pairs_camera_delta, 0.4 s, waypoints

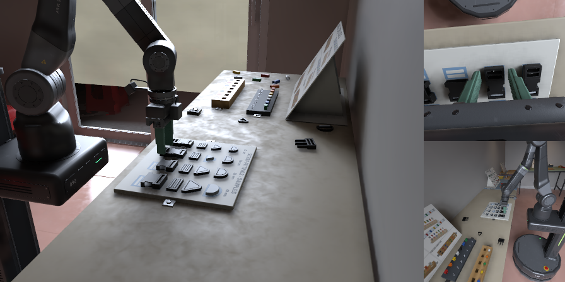R -121 10 1006, 0 91 41, 26 -40 88, 44. Base. Camera 457, 0 -91 -41

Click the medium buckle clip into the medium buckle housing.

position x=+9 y=-47 z=+38 rotation rx=-0.1 ry=-15.2 rz=-6.8 grip=+11 | base forward=+0 left=+0 turn_left=+0.0
